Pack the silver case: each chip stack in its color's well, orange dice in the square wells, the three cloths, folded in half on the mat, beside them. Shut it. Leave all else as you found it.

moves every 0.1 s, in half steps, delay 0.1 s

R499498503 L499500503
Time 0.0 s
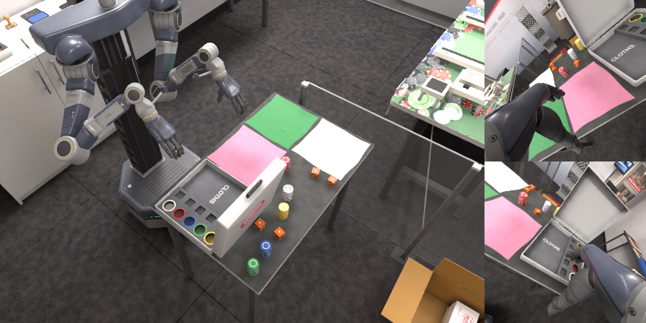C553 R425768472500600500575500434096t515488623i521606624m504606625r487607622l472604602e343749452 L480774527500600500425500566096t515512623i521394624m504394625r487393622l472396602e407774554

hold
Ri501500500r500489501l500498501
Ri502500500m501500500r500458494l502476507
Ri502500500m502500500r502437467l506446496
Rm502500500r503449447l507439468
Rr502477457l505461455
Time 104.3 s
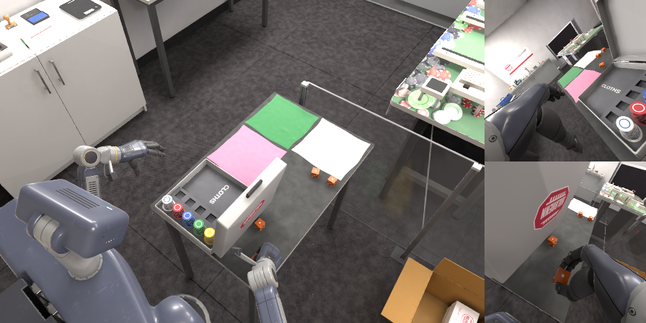C553 R503794366472595517555501584026t515525624i524566626m506565625r490542556l478542551e524736260 L409767450529594519421534449096t515512623i521394624m504394625r487393622l472396602e368786380

R430494430496482493500e473482451
R427494436497484495500e469492453
R422494444497484495500e467506463
R417494471498490496500e476542492
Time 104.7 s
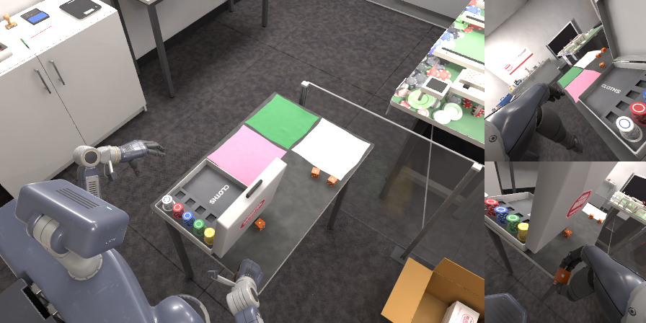C553 R488793351475596512544500590026t515525624i524566626m506565625r490542556l478542551e517733248 L409767450529594519421534449096t515512623i521394624m504394625r487393622l472396602e368786380

R414492508499498498500e491594543
R416490539500504500500
R424490557500510500500
R426492563500512500500
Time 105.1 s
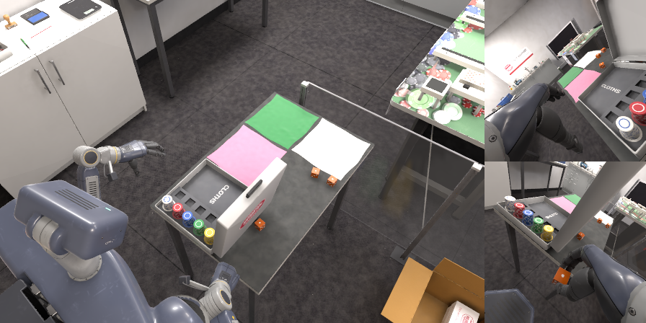C553 R469791351477597511541499591026t515525624i524566626m506565625r490542556l478542551e513752256 L409767449529594519421534449096t515512623i521394624m504394625r487393622l472396602e368786380

R426492563501512502500
R427490560501512502500
R430492556500510500500
R436492551501510502500
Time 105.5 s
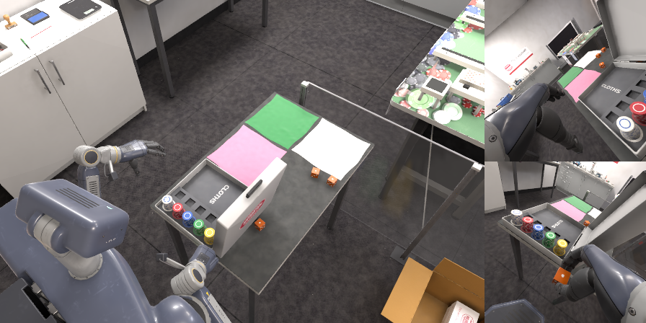C553 R454789366477596514550500587026t515525624i524566626m506565625r490542556l478542551e497779283 L409767450529594519421534449096t515512623i521394624m504394625r487393622l472396602e368786380

R449494540501508502500
R462498531501506502500
R465498529e352500488
R466496535503506501500e374486504
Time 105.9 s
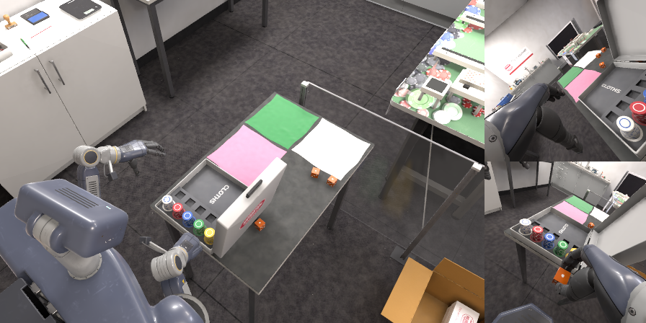C553 R442788375477596514555501584026t515525624i524566626m506565625r490542556l478542551e461789289 L409767450529594519421534449096t515512623i521394624m504394625r487393622l472396602e368786380

R468492559503508501500e370472527
R472492582504504503500e371460546
R489494593505502504500e402460564
R506496596505500504500e436464573
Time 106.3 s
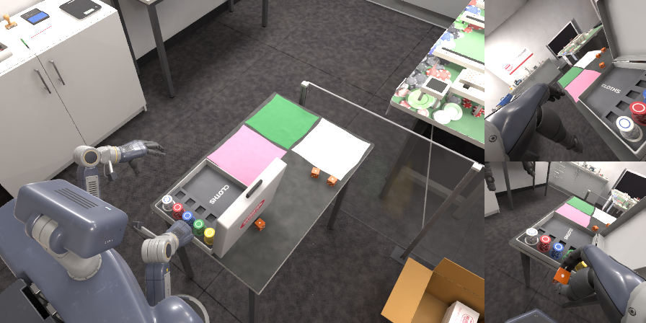C553 R435787388476596515558501582026t515525624i524566626m506565625r490542556l478542551e431783294 L409767450529594519421534449096t515512623i521394624m504394625r487393622l472396602e369786380

R517496595505500504500e459464577
R519498594505500506500e473464579
R518498592505500506500e485464580
R518502592505498506500e495466577
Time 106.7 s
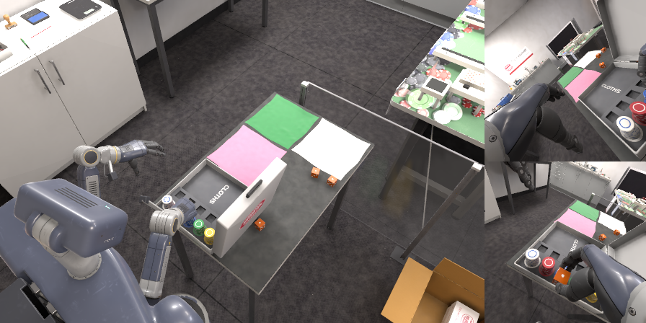C553 R437787410473595516558503582026t515525624i524566626m506565625r490542556l478542551e419774312 L409767450529594519421534449096t515512623i521394624m504394625r487393622l472396602e369786380

R519516589e506470569
R520532578505500504500e507474557
R516548548
R511558521
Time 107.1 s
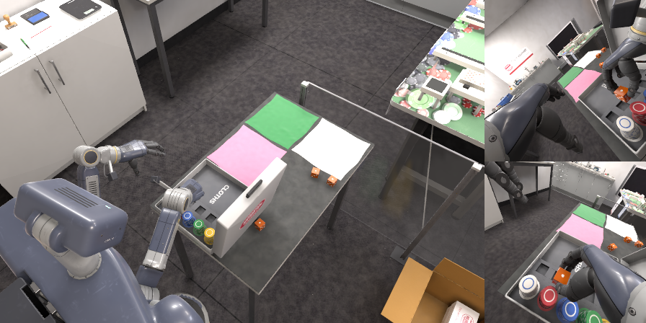C553 R440791430469594517556503583026t515525624i524566626m506565625r490542556l478542551e419766328 L409767450529594519421534449096t515512623i521394624m504394625r487393622l472396602e369786380

R508552507
R505536502
R502516499
R501504497
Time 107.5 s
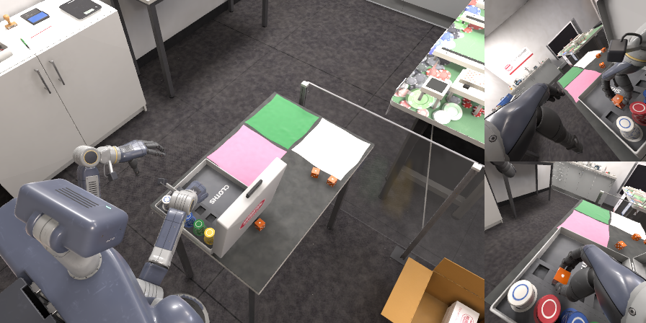C553 R442801434469593518557503582026t515525624i524566626m506565625r490542556l478542551e421767328 L409767450529594519421534449096t515512623i521394624m504394625r487393622l472396602e369786380

Ri498490497m500494497
hold
hold
hold
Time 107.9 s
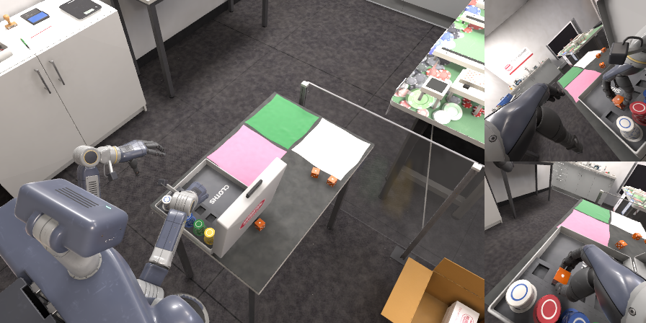C553 R442802434469593519557503582025t515525624i523566625m506565625r490542556l478542551e421768328 L409767450529594519421534449096t515512623i521394624m504394625r487393622l472396602e368786380

hold
R502498495
hold
hold
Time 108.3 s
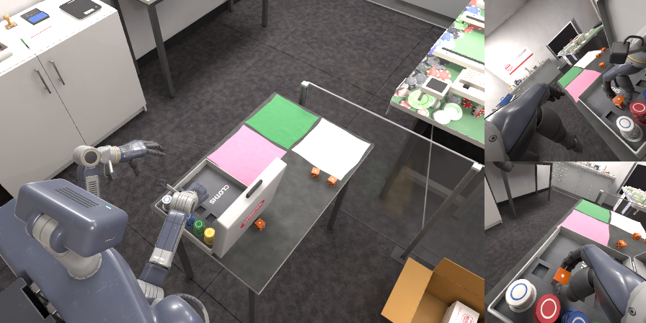C553 R442802433469593519557503582025t515525624i523566625m506565625r490542556l478542551e421768328 L409767450529594519421534449096t515512623i521394624m504394625r487393622l472396602e368786380

R499500498
R500500500500498500500
R500502500
R499504498499496498500
R501506497499496498500e496494506
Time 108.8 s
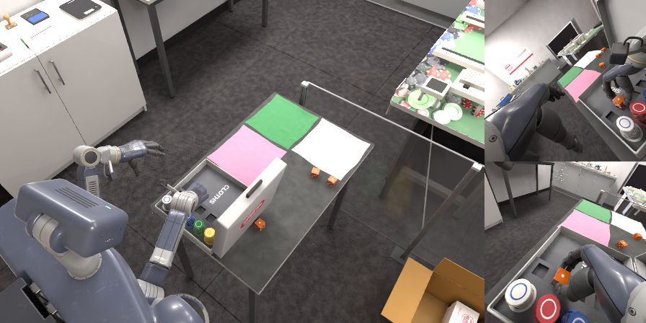C553 R442802434469593518556503583025t515525624i523566625m506565625r490542556l478542551e422768328 L409767450529594519421534449096t515512623i521394624m504394625r487393622l472396602e368786380

R501504497e492490506
R499504498500498500500e493490504
R499506498e496494502
R501506497
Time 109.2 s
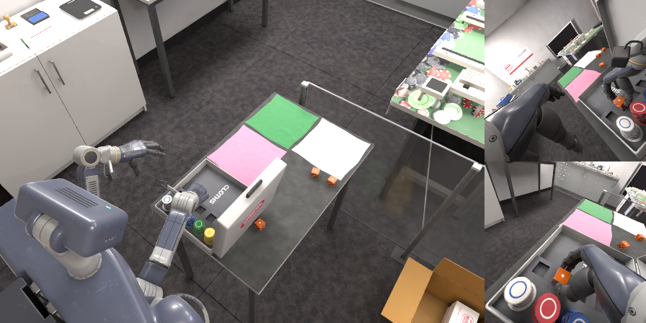C553 R442804434469594517554503584025t515525624i523566625m506565625r490542556l478542551e420766329 L409767450529594519421534449096t515512623i521394624m504394625r487393622l472396602e369786380

R500506496
R500504496
R499502498
R499502498
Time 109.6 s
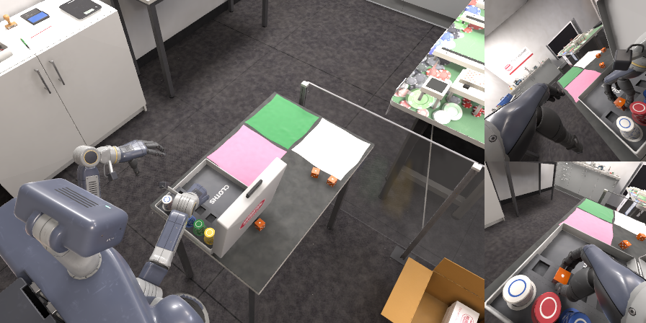C553 R442805433469594517554503584025t515525624i523566625m506565625r490542556l478542551e420767328 L409767450529594519421534449096t515512623i521394624m504394625r487393622l472396602e369786380

hold
hold
hold
R501500497
R501502497
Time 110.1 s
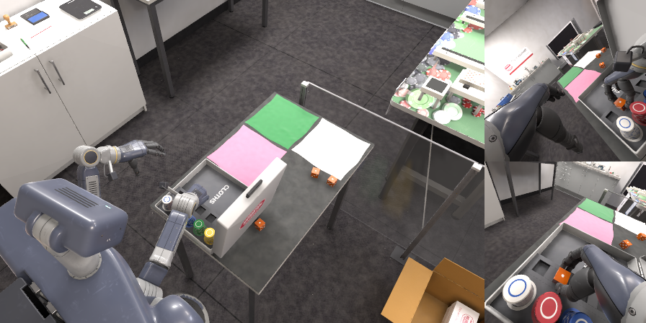C553 R442806434469594517554503584025t515525624i523566625m506565625r490542556l478542551e421767328 L409767450529594519421534449096t515512623i521394624m504394625r487393622l472396602e369785380

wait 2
Rt501512497i499493498m500496499
Rt500504500i500498500m500499500
Rt500499500i500501500m500501500
Rt500498500i500502500m500502500
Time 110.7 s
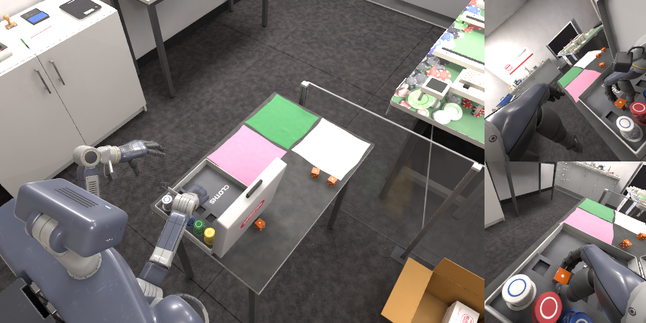C553 R442806433469594517554503584026t515524625i523566626m506565625r490542556l478542551e421767328 L409767450529594519421534449096t515512623i521394624m504394625r487393622l472396602e369785380

Rt500497500i500503500m500504500
Rt500497500i500504500m500505500
hold
hold
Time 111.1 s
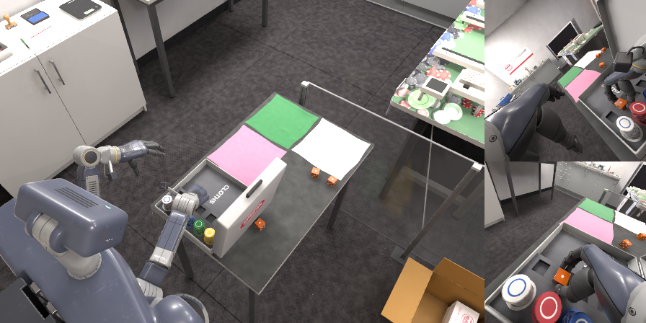C553 R442806433469594517554503584033t515521625i523569626m506568624r490542556l478542551e421767328 L409767450529594519421534449096t515512623i521394624m504394625r487393622l472396602e369785380

Rm500502501
hold
Rm500502501
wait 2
R501478497
R502454495i500502500m500503501r500499502l500499501
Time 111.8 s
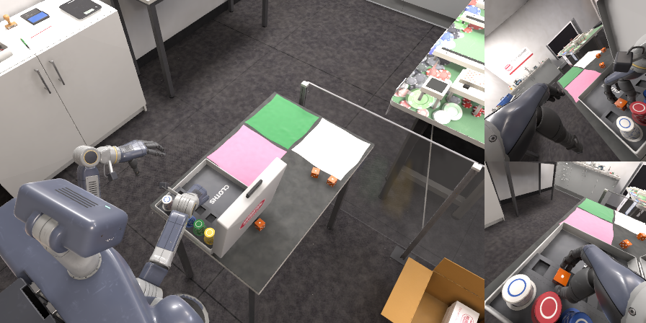C553 R442806433469594517554503584036t515520625i523571626m506571625r490542556l478542551e421767328 L409767450529594519421534449096t515512623i521394624m504394625r487393622l472396602e369785380

R498436479t500501500m500502500r500499504l500498504
R493430456499502498500t500500499i500502500m500502500r500498507l501498506
R488448428498502496500r500499506l500500504e482514455
R482474408498502496500t500498500i500502500m500502500l500500502e490532429
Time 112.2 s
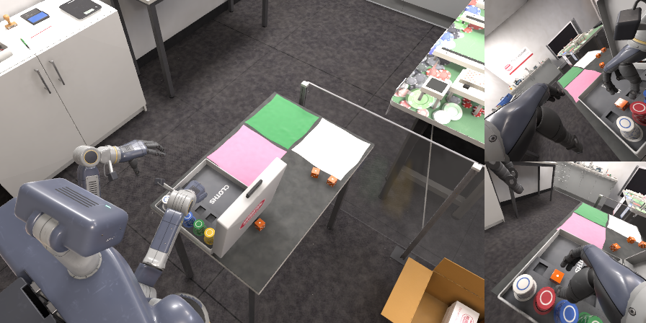C553 R441792427470594517555502584038t515520624i524573626m506573625r490541561l478540555e417765327 L409767450529594519421534449096t515512623i521394624m504394625r487393622l472396602e369785380

R478488401498504496500r500500502l500500502e495536417
R481490406498504496500t500499500r500500502e504532421
R489494443r500500502e518528452
R497500481r500500502l501500502e528522488
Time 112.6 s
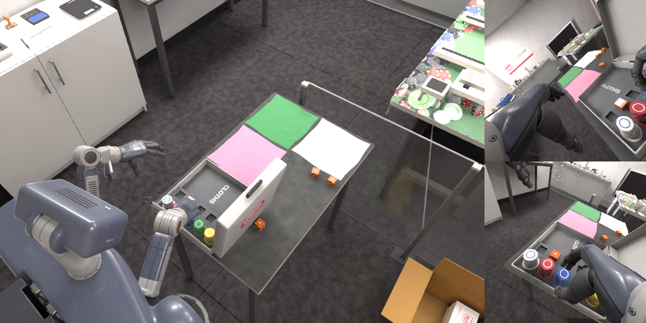C553 R438789407473595518557501582042t515518624i524575626m506575625r490540565l478540558e416772309 L409767450529594519421534449096t515512623i521394624m504394625r487393622l472396602e368786380

R500502496t500499500i500501500m500501500e528518501
R494498467497500499500e528522476
R484494425498502496500t500498500i500502500m500502500l500499501e534530440
R483492401500502496500e548536423
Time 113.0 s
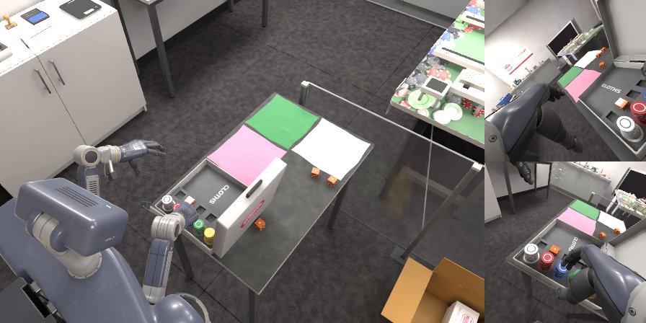C553 R437789402474595516557502582043t515518624i524576626m506576625r490540566l479540559e422777305 L409767450529594518421534449096t515512623i521394624m504394625r487393622l472396602e369786380

R493494398500502496500e567536425
R505496419e572528447
R518500448497498499500e566520471
R523504461498496501500
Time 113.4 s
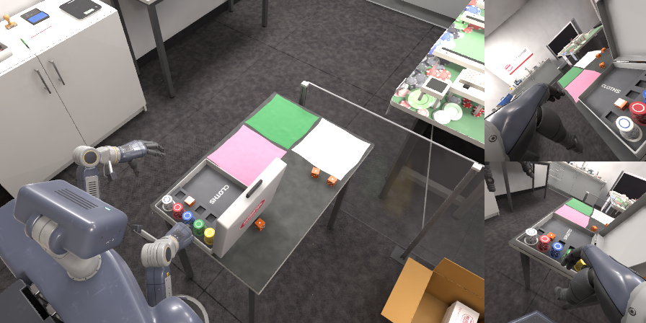C553 R436788383477596517558499581046t514517624i524577626m506577625r490540566l479539560e437785290 L409767449529594519421534449096t515512623i521394624m504394625r487393622l472396602e368786380

R522502464498496501500
R522500464500496500500
R524498468501496502500e670500525
R531498473501496502500
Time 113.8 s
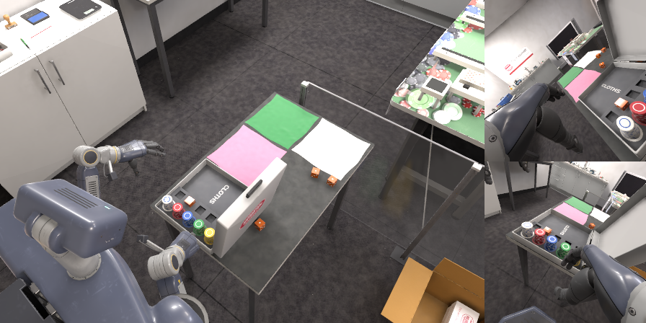C553 R441788376476596517555499583046t514517624i524577626m506577625r490540566l479539560e461788289 L409767450529594519421534449096t515512623i521394624m504394625r487393622l472396602e369786380

R534506469498496501500
R531506468
R533504467500496500500
R549502455501492502500
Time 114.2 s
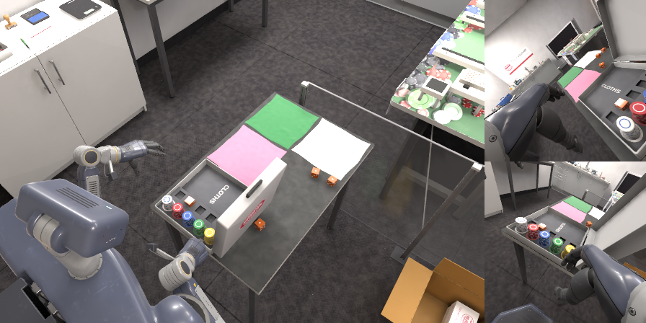C553 R448789370475595516554500584046t514517624i524577626m506577625r490540566l479539560e490783290 L409767450529594519421534449096t515512623i521394624m504394625r487393622l472396602e369786380

R568506440501490502500
R575508432502488504500
R574508430500488504500
R575508432500490504500
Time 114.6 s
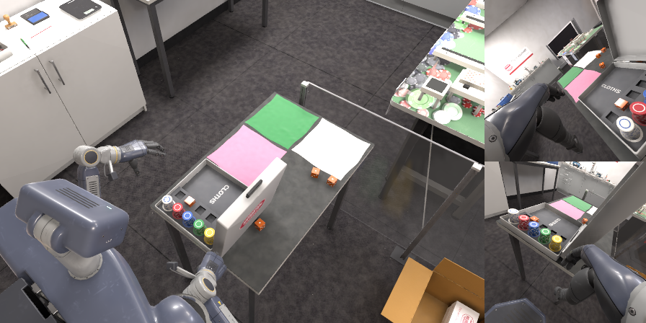C553 R463790357472595515546500589046t514517624i524577626m506577625r490540566l479539560e513762270 L409767450529594519421534449096t515512623i521394624m504394625r487393622l472396602e369786380

R574508439502490504500
R581510470504494507500e501366432
R587510507506500512500
R582510541507504514500
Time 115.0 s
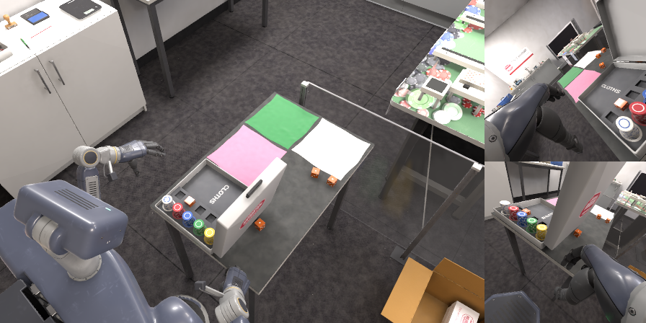C553 R480793348466593515542501591046t514517624i524577626m506577625r490540566l479539560e516729246 L409767449529594519421535449096t515512623i521394624m504394625r487393622l472396602e369786380

R570510565508508516500
R562510576506510517500
R559510575506510515500
R559510575507510514500
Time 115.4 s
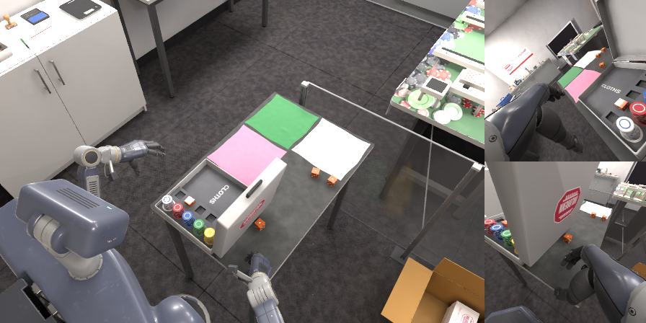C553 R496795363456587521547502588046t514517624i524577626m506577625r490540566l479539560e526719258 L409767450529594519421534449096t515512623i521394624m504394625r487393622l472396602e369786380

R559512575508510516500
R555514577507508514500
R550514580505508511500e520446627
R544514585505508509500
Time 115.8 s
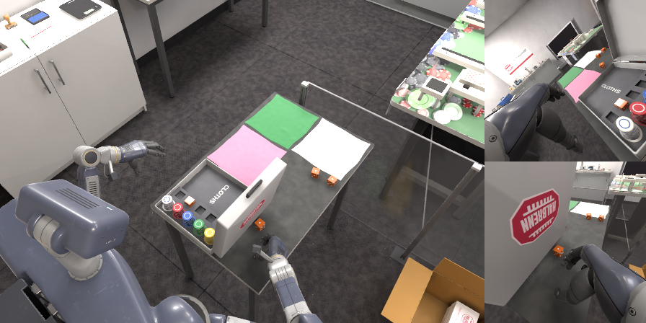C553 R509797381448580529552503585046t514517624i524577626m506577625r490540566l479539560e535709281 L409767449529594519421534449096t515512623i521394624m504394625r487393622l472396602e369786380

R537516585504508507500
R529516577503506505500e491504592
R518518565502504504500e491522570
R504520547e494528541
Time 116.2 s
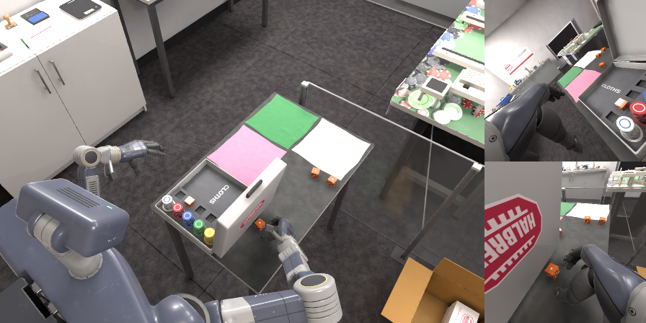C553 R516801400445577533555504583046t514517624i524577626m506577625r490540566l479539560e534704307 L409767450529594519421534449096t515512623i521394624m504394625r487393622l472396602e369786380

R494518528500502500500e497528524
R493510513
hold
hold
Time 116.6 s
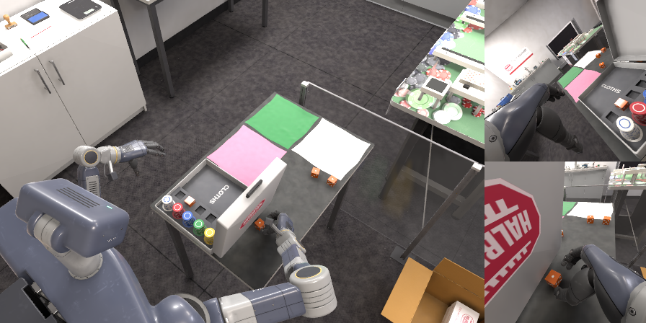C553 R515804406445576533556504583046t514517624i524577626m506577625r490540566l479539560e533709314 L409767450529594519421534449096t515512623i521394624m504394625r487393622l472396602e369786380

R498502501
R493508504
R488512506
R487514509
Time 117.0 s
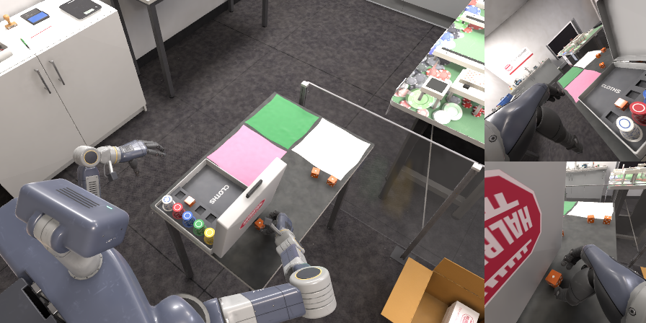C553 R514805407445576533556504583046t514517624i524577626m506577625r490540566l479539560e533710314 L409767450529594519421534449096t515512623i521394624m504394625r487393622l472396602e369786380

R486514507
R485516506
R489514505
R491512505
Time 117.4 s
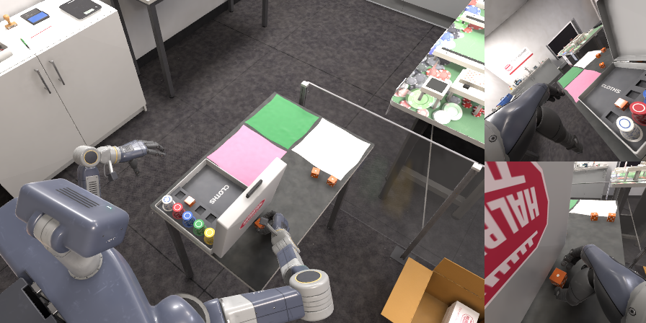C553 R511809409445576533556504583046t514517624i524577626m506577625r490540566l479539560e533716314 L409767450529594519421534449096t515512623i521394624m504394625r487393622l472396602e369786380

R490510503
R492506502
hold
hold
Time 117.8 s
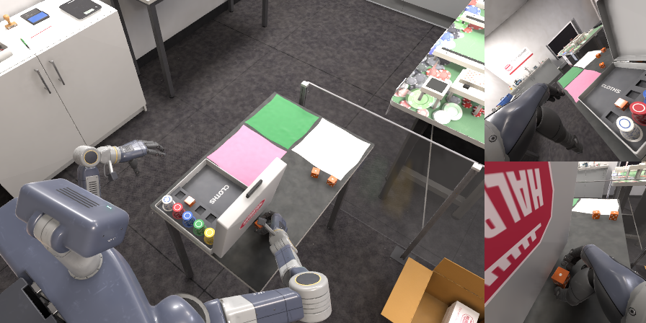C553 R510811410445576534556504583046t514517624i524577626m506577625r490540566l479539560e533720314 L409767450529594519421534449096t515512623i521394624m504394625r487393622l472396602e369786380

hold
hold
hold
R497500499
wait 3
Rt501505500i500494500m500495500
hold
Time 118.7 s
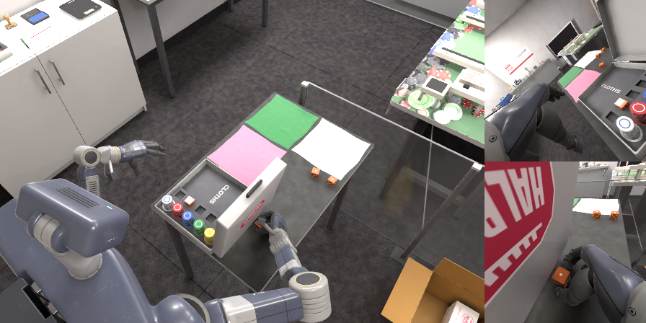C553 R510811410445576534556504583045t515517624i524577626m506577625r490540566l479539560e533720314 L409767450529594519421534449096t515512623i521394624m504394625r487393622l472396602e369786380

Rt500505500i500494500m500495500
Rt500504500i500494500m500495500
Rt500503500i500494500m500495500
Rt500503500i500494500m500495500
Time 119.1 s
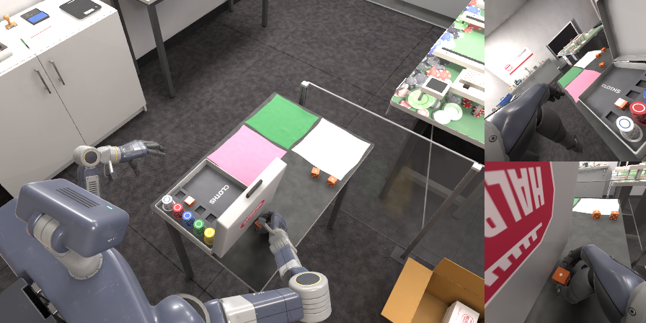C553 R510811410445576534556504583032t515522624i524569626m506570625r490540566l479539560e533720314 L409767450529594519421534449096t515512623i521394624m504394625r487393622l472396602e369786380

Rt500499500i500499499m500495500
Rm500495500
Rm500495500
Rt500503500i500499500m500499500
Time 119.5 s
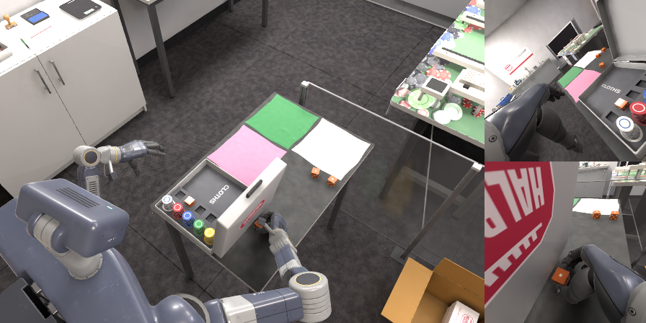C553 R510811410445576534556504583030t515521624i524567625m506565626r490540566l479539560e533720314 L409767450529594519421534449096t515512623i521394624m504394625r487393622l472396602e369786380

Rt501510499i500496500m500498499r500500498l500501498
Rt501515497i499494499m500496497r500500497l501500497
Rt501515497i499493499m500494497l501500497
Rt501515497i499492498m500492497r500500497l501501497
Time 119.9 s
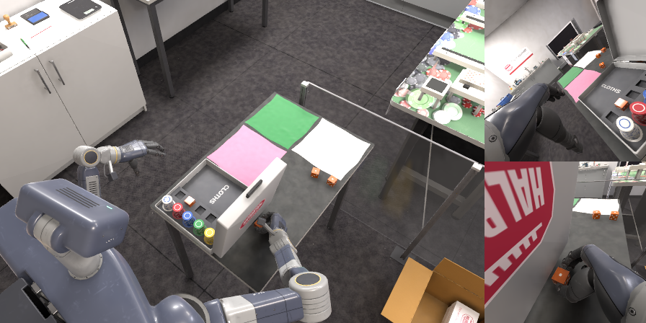C553 R510811410445576534556504583026t515524624i524566625m506565625r490540564l479539558e533720314 L409767450529594519421534449096t515512623i521394624m504394625r487393622l472396602e369786380

Ri499491498r500500497l501500497
Ri499492498r500500497l500500498
Rm499492497r500500497l500500498
R502490495
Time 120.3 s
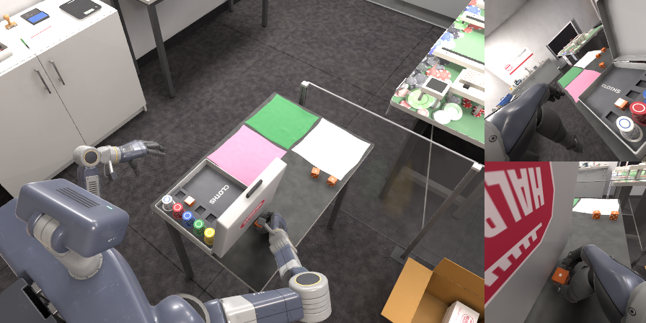C553 R510811410445576534556504583026t515524624i524565625m507564625r491540561l479539555e533720314 L409767450529594519421534449096t515512623i521394624m504394625r487393622l472396602e369786380

R511474487r500501497l500501498
R521460476
R527448457499500498500
R515452438498498496500r499501499l500501499
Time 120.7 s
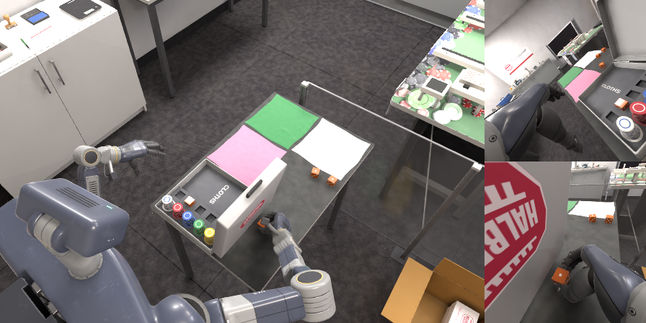C553 R514805406445577533556504583026t515524625i524565625m506564625r491541558l479540552e533713313 L409767450529594519421534449096t515512623i521394624m504394625r487393622l472396602e369786380

R494468422497496495500
R475480416496494493500
R466484416495494491500r500501499l500501499
R458486418495494491500
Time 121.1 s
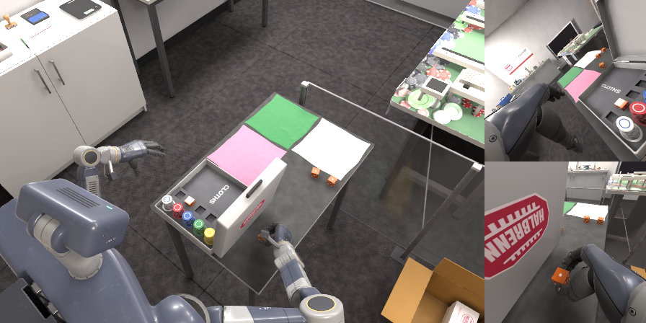C553 R512798389449580530554503584026t515524625i524565625m506564625r490542557l478541552e535706296 L409767450529594519421534449096t515512623i521394624m504394625r487393622l472396602e369786380

R453488421495492489500
R448490425494492488500
R443490428495492487500
R441488429495490487500
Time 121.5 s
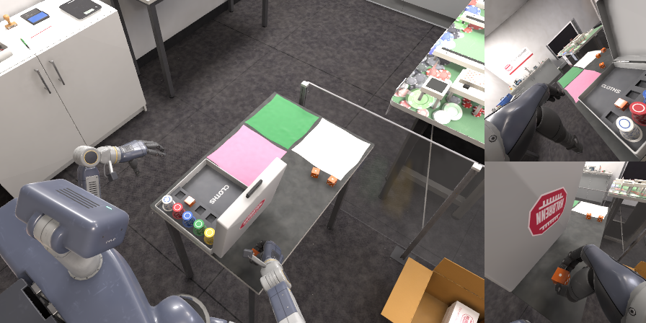C553 R502796371455586524550502586026t515524625i524565625m506564625r490542556l478542551e533713273 L409767450529594519421534449096t515512623i521394624m504394625r487393622l472396602e369786380

R442488431493490486500
R442490431493492486500
R439490430494492488500
R436490436494492488500e465516449
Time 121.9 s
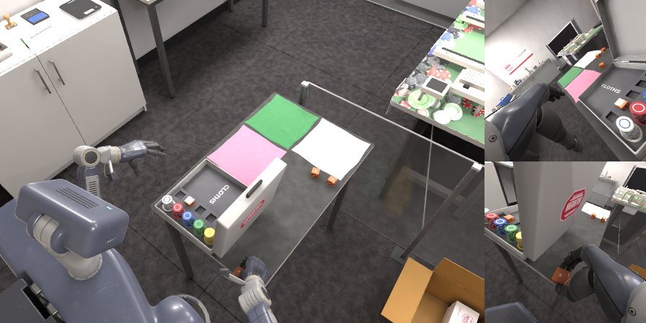C553 R490794355464591518545500589026t515524625i524565625m506564625r490542556l478542551e525720256 L409767450529594519421534449096t515512623i521394624m504394625r487393622l472396602e369785380

R426490448493494486500e469538466
R421488478494500488500e480580501
R421488518495506491500e497630555
R424490546495510494500e501662607
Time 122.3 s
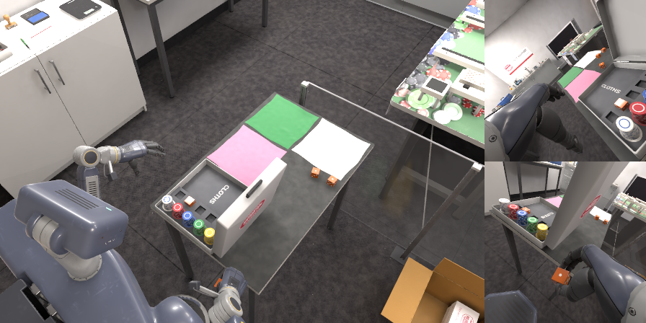C553 R474791347473595514544499590026t515524625i524565625m506564625r490542556l478542551e518730248 L409767449529594519421534449096t515512623i521394624m504394625r487393622l472396602e368786380

R427492555495512494500
R433492553497512495500
R440494545498510496500
R450496535496508497500
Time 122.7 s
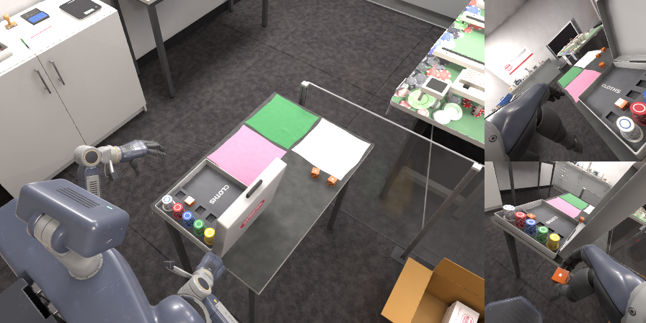C553 R460789359478596514551499586026t515524625i524565625m506564625r490542556l478542551e513764275 L409767450529594519421534449096t515512623i521394624m504394625r487393622l472396602e369786380

R464498523496506497500
R478498514499504498500
hold
hold
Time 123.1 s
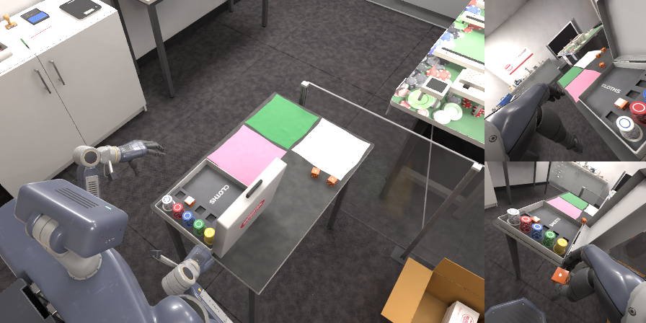C553 R453789364479597513555500584026t515524625i524565625m506564625r490542556l478542551e500777288 L409767450529594519421534449096t515512623i521394624m504394625r487393622l472396602e369786380

hold
hold
Re492504493
Re473514482
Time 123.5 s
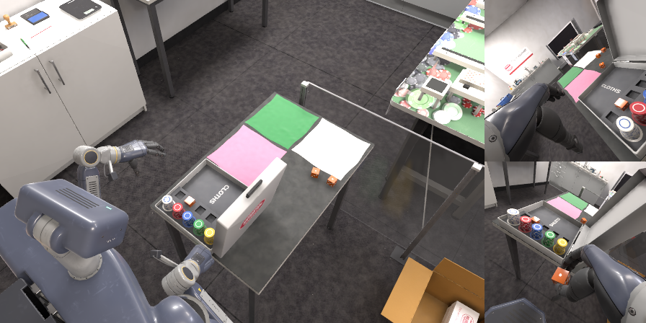C553 R453789364480597513555500584026t515524625i524565625m506564625r490542556l478542551e500778289 L409767450529594519421534449096t515512623i521394624m504394625r487393622l472396602e369786380

Re460520475
Re459518476
Re460516480
hold
